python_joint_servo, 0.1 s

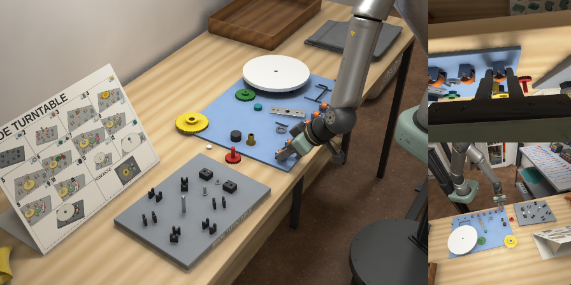R joints 25 33 27 128 -95 48 145, 496 -137 33, 29 -58 -76, 89 45 0, 22. Torso joints 465. Base. Camera 1254 827 1003, -39 -69 -61, -87 50 -1
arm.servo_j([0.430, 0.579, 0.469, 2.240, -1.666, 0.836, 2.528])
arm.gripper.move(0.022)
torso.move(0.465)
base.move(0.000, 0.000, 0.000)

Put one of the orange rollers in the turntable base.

arm.servo_j([0.432, 0.565, 0.472, 2.241, -1.650, 0.832, 2.513])
arm.gripper.move(0.000)
